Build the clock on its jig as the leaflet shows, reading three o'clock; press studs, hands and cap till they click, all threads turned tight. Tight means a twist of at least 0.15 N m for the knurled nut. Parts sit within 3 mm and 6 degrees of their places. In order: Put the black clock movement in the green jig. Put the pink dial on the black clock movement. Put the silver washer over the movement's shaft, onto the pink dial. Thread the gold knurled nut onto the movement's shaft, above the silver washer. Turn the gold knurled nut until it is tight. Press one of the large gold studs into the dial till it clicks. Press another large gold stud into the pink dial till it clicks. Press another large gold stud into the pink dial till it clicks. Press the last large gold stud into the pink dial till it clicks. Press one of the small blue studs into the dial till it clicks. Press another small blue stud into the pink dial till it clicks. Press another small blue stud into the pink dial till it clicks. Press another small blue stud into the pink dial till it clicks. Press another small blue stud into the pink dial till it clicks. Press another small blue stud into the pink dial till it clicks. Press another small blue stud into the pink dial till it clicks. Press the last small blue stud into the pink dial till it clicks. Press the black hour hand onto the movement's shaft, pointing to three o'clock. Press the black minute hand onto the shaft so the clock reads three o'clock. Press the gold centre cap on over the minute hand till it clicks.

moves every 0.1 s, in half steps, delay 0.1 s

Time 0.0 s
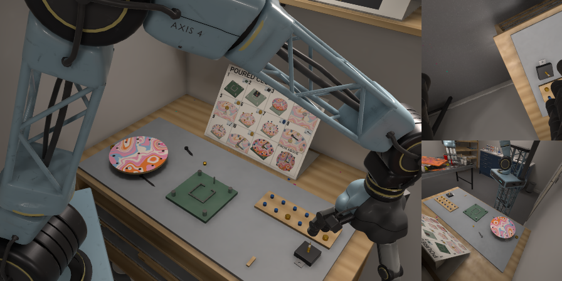C536 R571649363499600500462500592152t500408676i530590678m500590678r470590678e472521351

hold
Ri500503499r500503499
Ri500513494r500513494
Ri500520490r500520490
Ri500528483r500528483
Ri500521485r500521485
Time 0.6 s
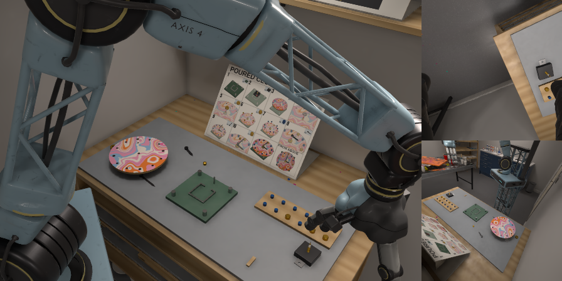C536 R571649363499600500462500592152t500408676i530606671m500590678r470606671e472521351

Ri500511491r500511491
Ri500505496r500505496
Ri500503497r500503497
Ri500507494r500507494
R501500510500498500500t500504500m500497500
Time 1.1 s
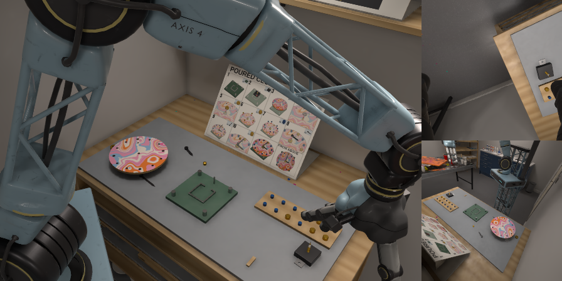C536 R571649363499600500462500592152t500407676i530619662m500590678r470619662e472521351

R500500524500496500500t500507500m500493500
R501502552500490500500t500510500m500490500
R503506579500484500500t500510499m500490499
R504512599500480500500t500510499m500490499
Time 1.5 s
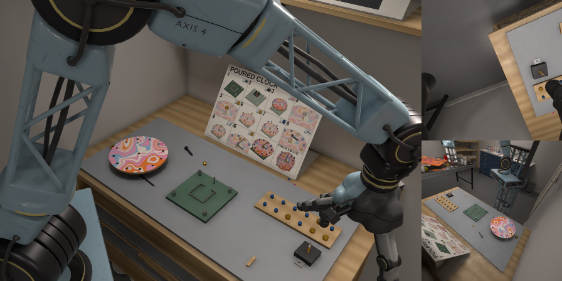C536 R571650370499600500457500590141t500416676i530625657m500581679r470625657e473521352

R504518609500480500500t500508500m500490500
R503530610501480498500t500507500m500490500
R504540609501480498500t500506500m500489500
R504552602500480500500t500507500m500489500
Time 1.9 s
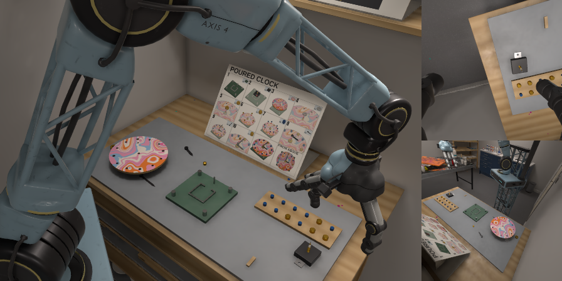C536 R572654392500600500445500583119t500426676i530625657m500568678r470625657e479524357

R503562596500480500500t500507500m500489500
R504576584503482499500t500508500m500489500
R501586573503486499500t500508500m500489500
R501596559501490498500t500509499m500495500
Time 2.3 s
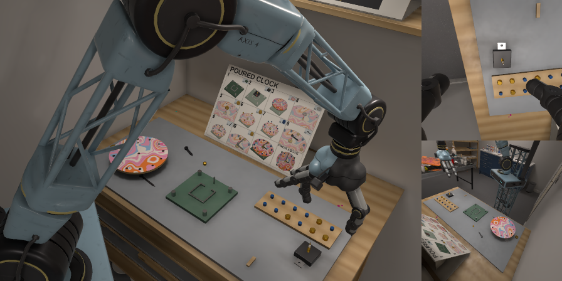C536 R573668411499600500434500575097t500434676i530625657m500554678r470625657e490530364

R502602547501490498500t500509499m500496500
R500606536501492498500t500509500
R500610524t500509500
R502600516501498498500t500501500i500499501m500493499r500499501
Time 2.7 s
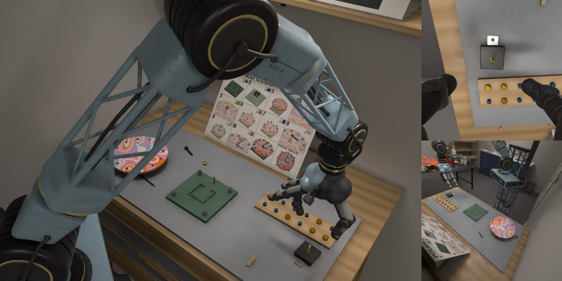C536 R573689421499600499430500571083t500443676i530625657m500549678r470625657e504540370

R501582506t500510499i500496503m500479497r500496503
R500556500t500502500i500499500m500501500r500499500
R498534499t500503500i500501499m500507501r500501499
R500514500
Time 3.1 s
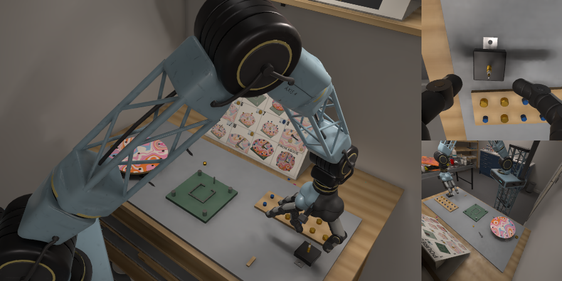C536 R573705422499600500429500571068t500449675i530622659m500541677r470622659e513548375

hold
hold
R501502498
R499518497500498500500
R501534496
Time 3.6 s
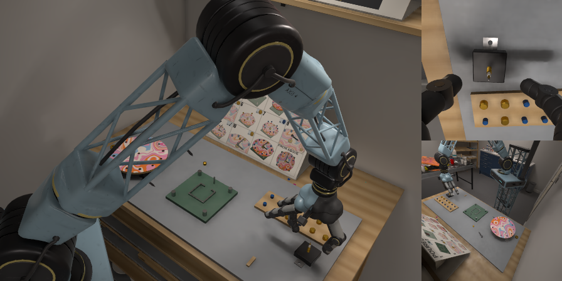C536 R573706423500600500429500571076t500449676i530624657m500548678r470624657e514549375

R501540496
R502534497
R501532498
R500528500
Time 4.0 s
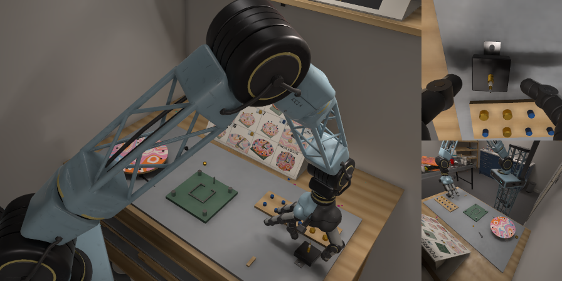C536 R573713422500600500429500570076t500449676i530624657m500548678r470624657e517553376

R500526500
R498522499
R500514500
R500506500
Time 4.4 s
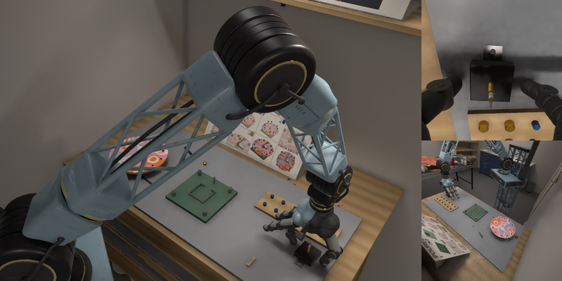C536 R573719422500600500429500570076t500449676i530624657m500548678r470624657e520557378

hold
hold
Rt500504500m500497500
Rt500505500m500495500
Rt500505500
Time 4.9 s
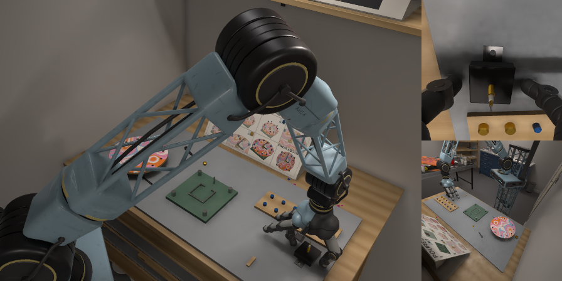C536 R573720422500600500429500570075t500450676i530624657m500548678r470624657e520557378

Rt500505500m500495500
Rt500505500m500495500
Rt500505500m500495500
Rt500505500m500495500
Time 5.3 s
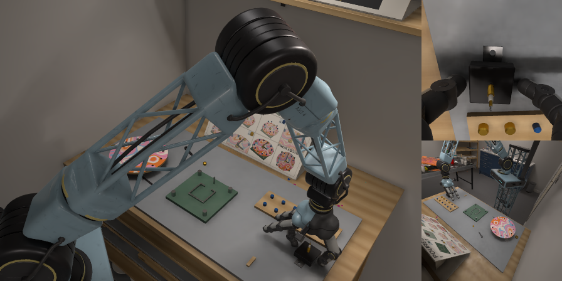C536 R573720422500600500429500570064t500455676i530624657m500543678r470624657e520557378

Rt500505500m500495500
Rt500505500m500495500
R500500500t500505500m500495500
Rt500505500m500495500
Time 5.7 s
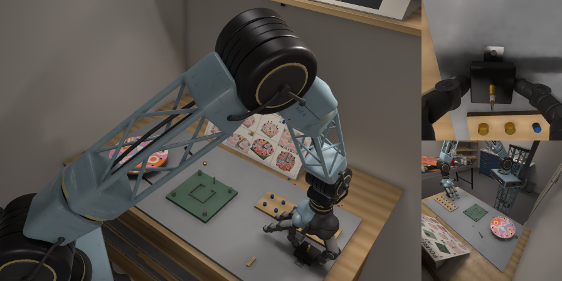C536 R573720422500600500429500570055t500461676i530624657m500539678r470624657e520557378

Rt500502499m500495499
Rt500506498i500495504m500488497r500495504
Rt500510497i500493506m500481495r500493506
R499490502t500511498i500493506r500493506
R499472502500502500500t500512498i500492506m500482496r500492506
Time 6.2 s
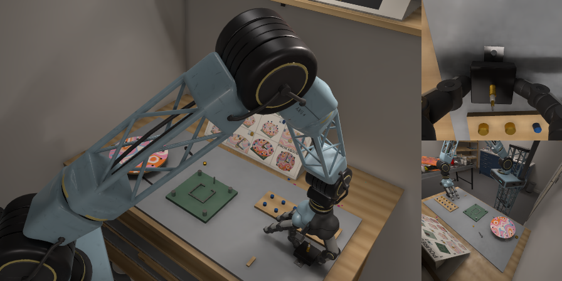C536 R573720422500600500429500570051t500463675i530621660m500537678r470621660e520557378

R486456510500516500500i500492506r500492506
R466452525500538500500i500492506r500492506
R447462544500560500500i500492505r500492505
R433478554500576500500i500492505r500492505
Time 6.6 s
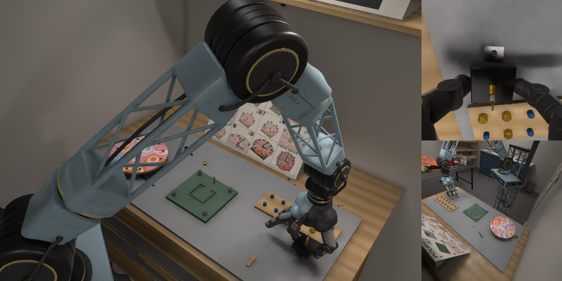C536 R570712424500600500438500579050t500463676i530612668m500537678r470612668e515551379

R428492557499584502500
R427498559501586503500i500494503r500494503
R427500559501584503500
R427498559500584500500i500496502r500496502
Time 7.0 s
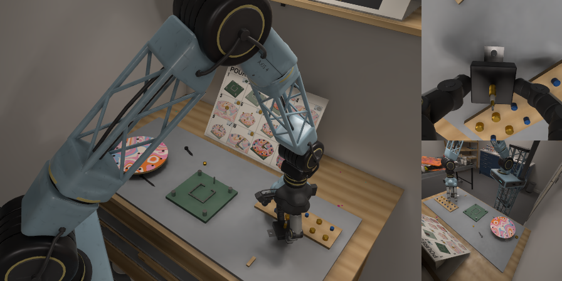C536 R556710435500600500491500600050t500463676i530603673m500537678r470603673e504545394

R425498558500584500500i500495502r500495502
R428500557499582502500
R430500554499582502500
R432500555500580500500i500498501r500498501
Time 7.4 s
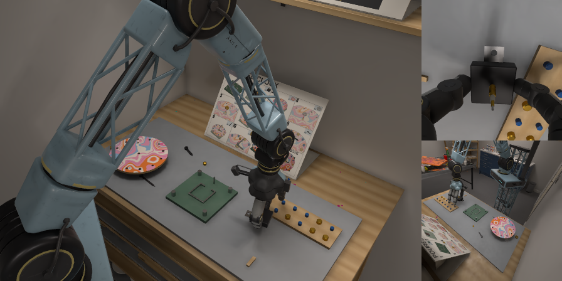C536 R541710447500600500550500587050t500463676i530597675m500537678r470597675e492542409

R428498557500580500500
R429498556502580501500
R429500556502582501500
R430500554500582500500
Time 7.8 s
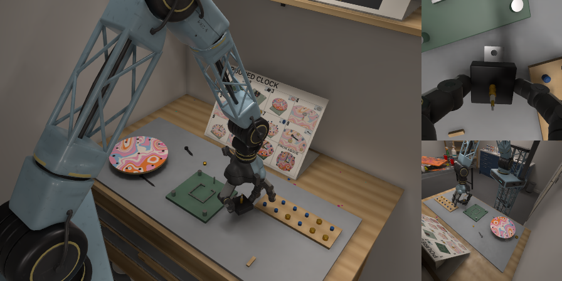C536 R526709459500600500590500544050t500463676i530595676m500537678r470595676e478541422

R429500556500580500500e417506562
R429500556500580500500e416508557
R429500556500580500500e418510551
R433502554500578500500e421512546
